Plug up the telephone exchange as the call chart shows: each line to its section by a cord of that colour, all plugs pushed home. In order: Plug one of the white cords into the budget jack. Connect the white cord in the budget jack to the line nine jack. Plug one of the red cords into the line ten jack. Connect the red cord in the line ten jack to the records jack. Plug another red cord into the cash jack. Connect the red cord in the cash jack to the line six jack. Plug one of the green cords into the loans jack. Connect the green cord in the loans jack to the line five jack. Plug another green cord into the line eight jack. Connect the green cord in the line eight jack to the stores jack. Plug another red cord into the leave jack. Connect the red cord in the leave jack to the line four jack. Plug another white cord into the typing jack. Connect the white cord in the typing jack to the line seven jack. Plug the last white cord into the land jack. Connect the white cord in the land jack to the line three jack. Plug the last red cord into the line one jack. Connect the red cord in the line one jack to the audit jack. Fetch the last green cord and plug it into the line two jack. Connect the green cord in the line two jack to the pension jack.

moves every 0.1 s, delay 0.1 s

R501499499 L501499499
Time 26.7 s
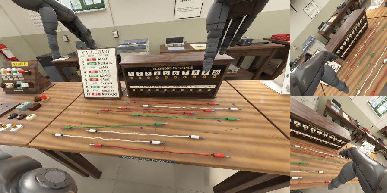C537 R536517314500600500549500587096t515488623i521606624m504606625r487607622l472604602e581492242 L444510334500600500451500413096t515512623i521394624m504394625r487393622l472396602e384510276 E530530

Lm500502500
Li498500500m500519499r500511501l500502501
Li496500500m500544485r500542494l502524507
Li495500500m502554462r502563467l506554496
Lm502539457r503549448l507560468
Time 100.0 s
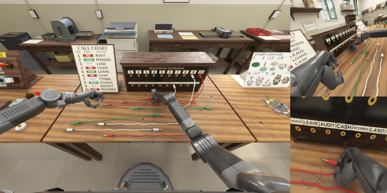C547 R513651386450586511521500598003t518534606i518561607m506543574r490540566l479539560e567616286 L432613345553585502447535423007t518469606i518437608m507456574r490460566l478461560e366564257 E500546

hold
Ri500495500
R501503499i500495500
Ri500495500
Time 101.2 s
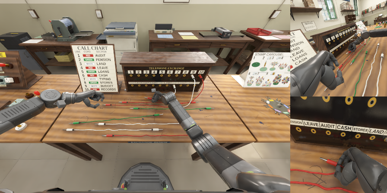C547 R513648386450586511521500598000t518537606i519554608m506544568r490540560l479540555e569615287 L432613345553585502447535423007t518469606i518437608m507456574r490460566l478461560e366564256 E500546

R501475499m500500497l500500498
R502477499m500500497r500501498l500501498
R501487499t500504498m500501498
Rr499501499l500501499
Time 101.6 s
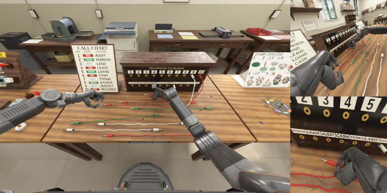C547 R513641386450586511521500598000t518537606i519554608m506544565r490541558l479541552e571613288 L432613345553585502447535423007t518469606i518437608m507456574r490460566l478461560e366564256 E500546

hold
hold
hold
R504494488500504500500t500506497i501494497r500501499 L504499499
R507489474499507500500m500500499 L506498499
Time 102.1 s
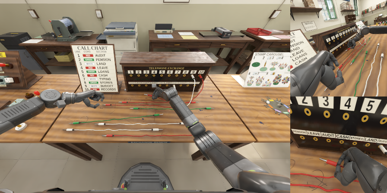C547 R513640384451586511523500597000t518537606i519554608m506545564r490541557l478541552e571614287 L432613345553585502447535423007t518469606i518437608m507456574r490460566l478461560e366564256 E500546

R511484460499511499500r500501499 L509498498
R514481451498514499500t500508496i501493496r500501499l500501499 L510498498
R515479446498516499500t500509496i501492495e508515470 L512499498
R515478445498516498500t501510495i502490494 L513499499
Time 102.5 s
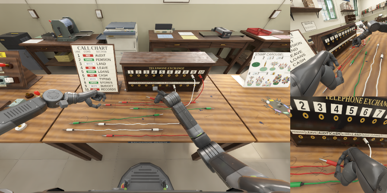C547 R519633366454587519541502591000t518537606i519554608m506544563r490543556l478542551e575621275 L436613345553585502447535423007t518469606i518437608m507456574r490460566l478461560e367565258 E500546

R518479446497517498500t501511494i502489494m500501499 L515499499
R522481448496520498500t502513493i503488493 L517498500
R533486456495523497500i503488492 L518498499
R543491464494526496500i503488492e502504488 L520498499
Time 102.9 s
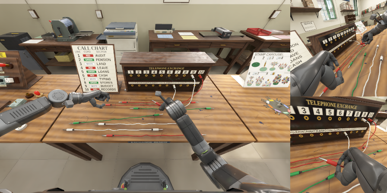C547 R528626346464589527564503577000t518537606i519553608m506545562r490543556l478542551e575625265 L442612345553585502447535423007t518469606i518437608m507456574r490460566l478461560e368566260 E500546

R552496474492529496500e505501494 L522499499
R557499483492530495500e500501497 L524498499
R557500489492529495500e469510489 L523498500
R558501489492529495500e441514486 L523498500
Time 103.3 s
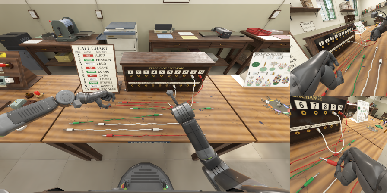C547 R551624339480594529590505544000t518537606i519553608m506545562r490543556l478542551e572627262 L451612345553585502447535423007t518469606i518437608m507456574r490460566l478461560e368566264 E500546

R558503487491530495500e438510492 L523499499
R558504487491530494500e454502503 L523499499
R557506493492528495500e476496513 L524498499
R555509502493526495500e493493520 L524498499
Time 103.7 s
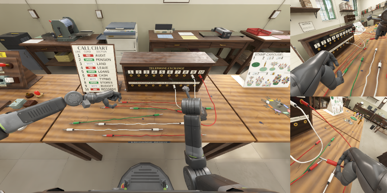C547 R575626334497597523600502504000t518537606i519553608m506545562r490543556l478542551e553629262 L461612345553585502447535423007t518469606i518437608m507456574r490460566l478461560e371566269 E500546

R542514521495517496500 L523498499
R526517539498508498500 L521499499
R513513548 L519499499
R505507549 L517499499
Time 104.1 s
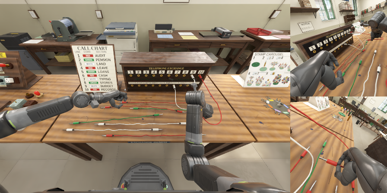C547 R587632347503598518599499488000t518537606i519553608m506545562r490543556l478542551e554625273 L469612345553585502447535423007t518469606i518437608m507456574r490460566l478461560e373566274 E500546

R502502548 L516498499
R501500549 L515498499e506497511
R501499547502500500500 L513498499
R500500545503500500500 L511499499
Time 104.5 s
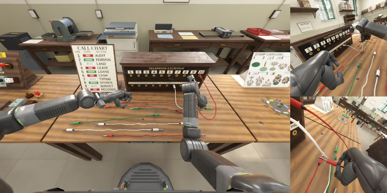C547 R588633367504598519599499488000t518537606i519553608m506545562r490543556l478542551e554616287 L475612345553585502447535423007t518469606i518437608m507456574r490460566l478461560e376565278 E500546

R500500540506499500500 L510499499
R500500535508499500500 L508498498
R501500529509500500500 L506498498
R500499523508500500500 L505499498
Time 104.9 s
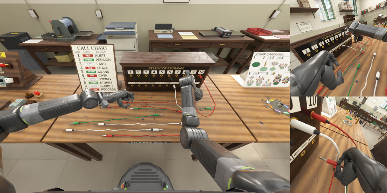C547 R587633382504596528599500488000t518537606i519553608m506545562r490543556l478542551e553609295 L478611344553585502447535423007t518469606i518437608m507456574r490460566l478461560e377567280 E500546

R500499512505500500500
R500499504t501510495i502491495
Rt500506497i501494497
hold
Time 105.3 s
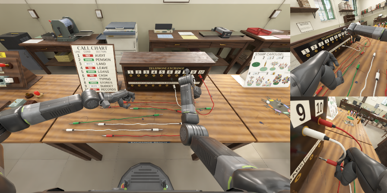C547 R587633386504595532599500488000t518537606i519553608m506545562r490543556l478542551e553608296 L479612344553585502447535423007t518469606i518437608m507456574r490460566l478461560e377567280 E500546

hold
hold
hold
hold
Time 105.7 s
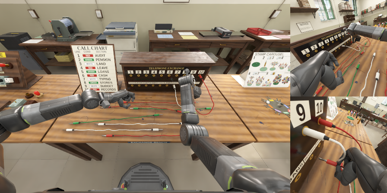C547 R587633386504595532599500488000t518537606i519553608m506545562r490543556l478542551e553608296 L478612344553585502447535423007t518469606i518437608m507456574r490460566l478461560e377567280 E500546

R501499499
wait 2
R501499506502495500500e511500500
R502498512503492499500e517500500
R503498509502494499500e513499501
R501499504501497500500
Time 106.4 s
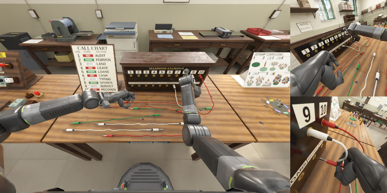C547 R587633389502594534600499495000t518537606i519553608m506545562r490543556l478542551e558608297 L478612344553585502447535423007t518469606i518437608m507456574r490460566l478461560e377567280 E500546

L501498498
R500499499
hold
hold
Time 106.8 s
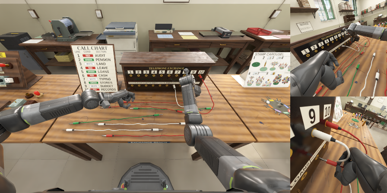C547 R587633390502594535600500496000t518537606i519553608m506545562r490543556l478542551e558608296 L479611344553585502447535423007t518469606i518437608m507456574r490460566l478461560e377567280 E500546

R500499503
R500498506500500501500e505493506
R500498508e508492507
R502498507e507493506
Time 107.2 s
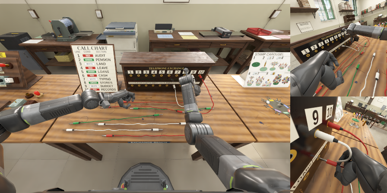C547 R587633392501594535600500496000t518537606i519553608m506545562r490543556l478542551e560606298 L479611344553585502447535423007t518469606i518437608m507456574r490460566l478461560e377567280 E500546

Re504496504
hold
hold
hold
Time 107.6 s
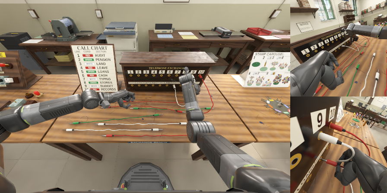C547 R587633393501594535600500496000t517537606i519553608m506545562r490543556l478542551e561605299 L479611344553585502447535423007t518469606i518437608m507456574r490460566l478461560e377567280 E500546

hold
R500499502502500499500
R500498505504500499500
R499498507505500500500
R499498508505500500500t501507496i501493496
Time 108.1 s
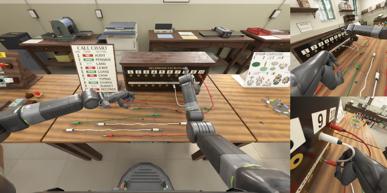C547 R587633394502593538600500496000t517537606i519553608m506545562r490543556l478542551e560605299 L479611344553585502447535423007t518469606i518437608m507456574r490460566l478461560e377567280 E500546

R499498510t502509496i502492495
R499498512t502510495i502490494
R499497512t502511494i502489493
R498496515t502513493i501488493
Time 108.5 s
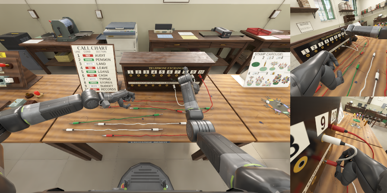C547 R587633397502592540600500495000t517537606i520554608m506545562r490543556l478542551e560603301 L479611344553585502447535423007t518469606i518437608m507456574r490460566l478461560e377567281 E500546

R498496517t502514492i502487492 L500500502499500500500
R499498514
R499496510
Rt503513493
